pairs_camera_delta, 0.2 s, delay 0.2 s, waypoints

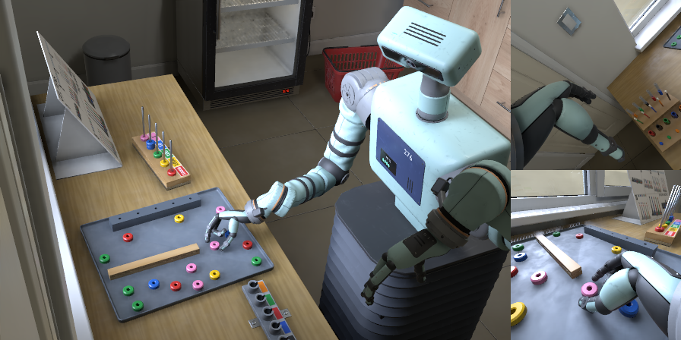R -103 187 1566, -47 88 -3, -80 -41 44, 20, tips 13 17 104, 13 62 105, 6 37 62. L 216 180 945, -6 78 62, 92 -20 34, 81, tips 13 10 103, 18 -89 104, 3 -90 105. Base. Camera 1137, 6 -78 -62

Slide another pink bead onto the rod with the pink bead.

R: position x=+0 y=+2 z=+2 rotation rx=+0.2 ry=+0.2 rz=+0.1 grip=-6 thumb thumb_x=+0 thumb_y=+5 thumb_z=+0 index index_x=+0 index_y=-5 index_z=+0 middle middle_x=+0 middle_y=+0 middle_z=+0 | L: position x=+1 y=+0 z=+0 | base forward=+0 left=+1 turn_left=+0.0
